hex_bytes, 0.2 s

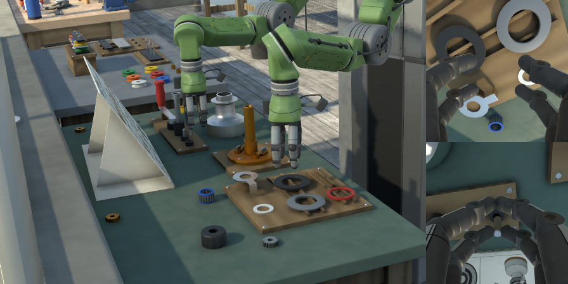R -91 610 1845, -1 100 0, 19 0 -98, 0, tips 18 -7 146, 18 5 146, -18 11 147, -18 -11 147. L 124 576 1450, 0 100 0, -21 0 -98, 42, tips 18 29 147, 18 -29 147, -18 -29 147, -18 29 147. Base. Camera 686, -3 34 94, 100 7 0

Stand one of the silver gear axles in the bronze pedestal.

96882F6DB7F87FA528FFF8007EE805800800800800800800800800800800800800800800800A98800800800800800800800800800800800800800800800
